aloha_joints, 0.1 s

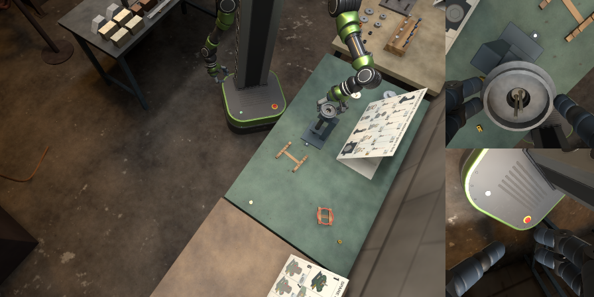R joints 101 -5 30 40 -40 95, 100 -253 645, -4 54 -84, -72 57 40, 29, tips 0 -24 145, 12 23 147, -12 23 146. L joints -1 33 53 40 -94 78, 644 136 989, 1 -2 -100, -23 -97 1, 71, tips 0 43 145, 12 -45 146, -12 -44 146. Torso joints 822. Base. Camera 1198 -442 2042, -40 6 -92, 18 98 -2
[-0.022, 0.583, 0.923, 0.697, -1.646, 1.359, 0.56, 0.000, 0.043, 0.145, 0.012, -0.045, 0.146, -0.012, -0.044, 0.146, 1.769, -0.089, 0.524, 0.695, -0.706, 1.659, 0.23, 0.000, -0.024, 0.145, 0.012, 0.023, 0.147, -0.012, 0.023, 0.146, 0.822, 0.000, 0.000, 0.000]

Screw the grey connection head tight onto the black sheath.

[-0.044, 0.704, 0.713, 0.587, -1.823, 0.990, 0.45, 0.000, 0.042, 0.145, 0.012, -0.044, 0.146, -0.012, -0.043, 0.147, 1.772, -0.091, 0.529, 0.692, -0.709, 1.660, 0.23, 0.000, -0.024, 0.145, 0.012, 0.023, 0.146, -0.012, 0.023, 0.146, 0.821, 0.000, 0.000, 0.000]
